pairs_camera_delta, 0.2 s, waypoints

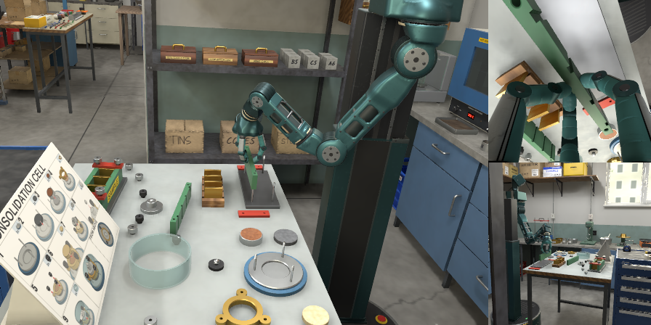R 10 -10 1411, -1 92 39, 58 33 -75, 8, tips 0 -6 144, 20 12 152, -7 4 146. Base. Camera 1538, 7 -90 -42

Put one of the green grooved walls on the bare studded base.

position x=+0 y=+16 z=+8 rotation rx=+0.0 ry=-0.1 rz=-0.2 grip=+3 thumb thumb_x=+0 thumb_y=+11 thumb_z=-8 index index_x=-37 index_y=-21 index_z=-29 middle middle_x=+22 middle_y=-12 middle_z=-19 | base forward=+0 left=+0 turn_left=+0.0
